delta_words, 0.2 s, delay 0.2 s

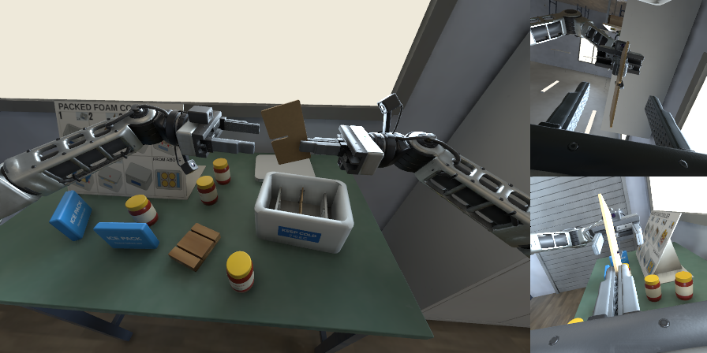R 80 176 310, -100 -3 8, 8 0 100, 2. L -28 163 318, 99 8 -9, 9 -1 100, 68. Base. Camera 438, 0 64 77, 100 0 0

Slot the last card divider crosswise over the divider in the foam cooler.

R right 13 up 17 tipnear 2 cw 1 tipright 16 close 2 L left 47 down 14 near 1 tipaway 11 cw 8 tipleft 10 B500500500
